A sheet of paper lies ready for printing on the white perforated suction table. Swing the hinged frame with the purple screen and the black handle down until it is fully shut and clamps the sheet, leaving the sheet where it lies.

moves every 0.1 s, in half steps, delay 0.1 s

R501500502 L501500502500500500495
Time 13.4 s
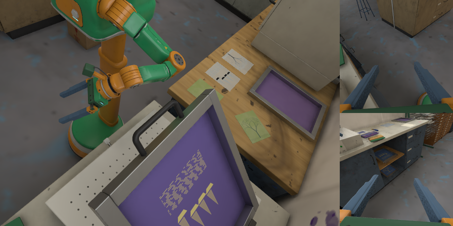C554 R363653422513545411401516494080e397649493 L458654345422561484478498598080e538632390

L505496493499496496500
L511488482496490490489
L520476472494486484500
L527466464492480478495
L530460461490478477500
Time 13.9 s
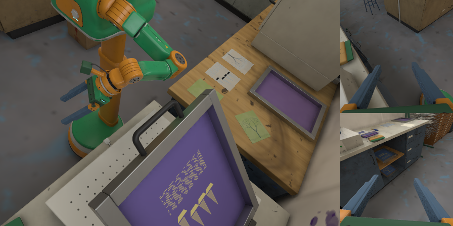C554 R363653422513545411401516494080e397649493 L462649339432569474469505595064e538627386

L531454462489476475494
L534450465489476475500
L536446468490478477495
L539442471490478477500
L541438475490476474497
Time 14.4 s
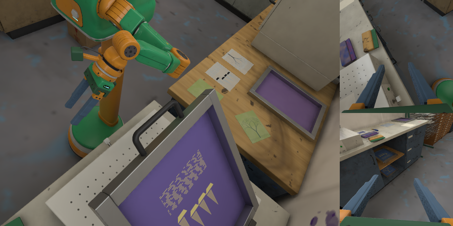C554 R363653422513545411401516494080e397649493 L472635329457578455453522585053e536615376

L543436476490476474500
L545434479489478475500
L550432481489478475500
L552430481490476474500
L555430481490476474500
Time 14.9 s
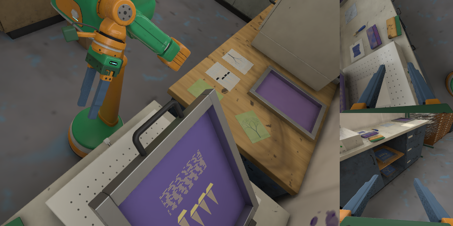C554 R363653422513545411401516494080e397649493 L484617323487581442443542571050e530600369

L556430483490478474500
L559432483490480474500
L565430483490478474500
L573428484489476472500
L576428484489476472500
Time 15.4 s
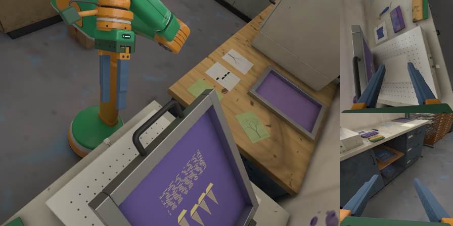C554 R363653422513545411401516494080e397649493 L501597318518575437442560555050e526585372

L571438484489480475500e492454528
L559452486490484479500e495464525
L542470493494488487500
L520486496
hold
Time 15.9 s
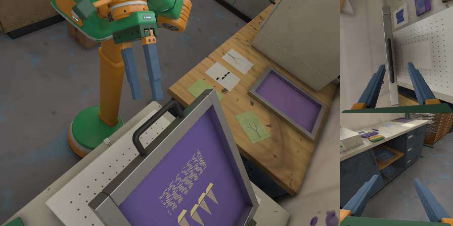C554 R363653422513545411401516494080e397649493 L514586315537568436445571544050e524577376

L501500502
hold
L505502493
L513504478e498496501
L516512467e500498503
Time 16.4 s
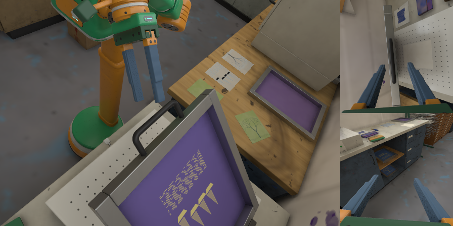C554 R363653422513545411401516494080e397649493 L515587312537567436446572544050e524577377

L519522464e504504502
L518526471499500498486e507510499
L513518481
L506510492
hold
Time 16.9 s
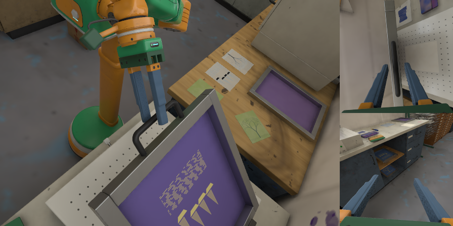C554 R363653421513545411401516494080e397649493 L519592305538567436446572544036e525578376

hold
hold
L501500502500500500464
hold
hold
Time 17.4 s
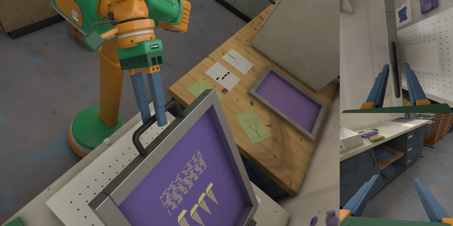C554 R363653422513545411401516494080e397649493 L518592305538567436446572544022e525579376

hold
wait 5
L503498503
L504496505
hold
hold
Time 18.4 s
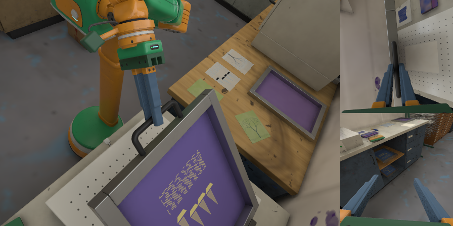C554 R363653421513545411401516494080e397649494 L518592305538567436446572544012e525579376

hold
L495508512
L485522519
L474540528e512506508
L466556535503502503500e513502512
L462570538e511500512
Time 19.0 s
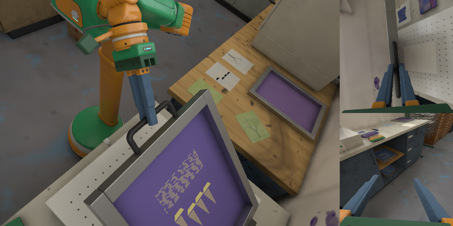C554 R363653421513545412401516494080e397649494 L514598308538565435447573542012e528581378

L462578538e505506503
L463586537
L468586533
L471588531
L474592528
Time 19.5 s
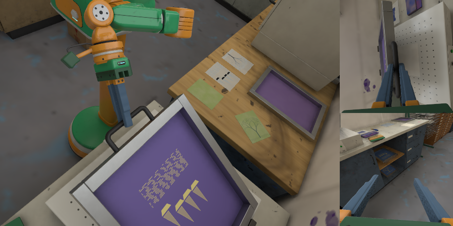C554 R363653422513545411401516494080e397649494 L504620317538565434446573542012e529584376

L477594525
L480594523508498503500
L483596517
L486596515
L491588511
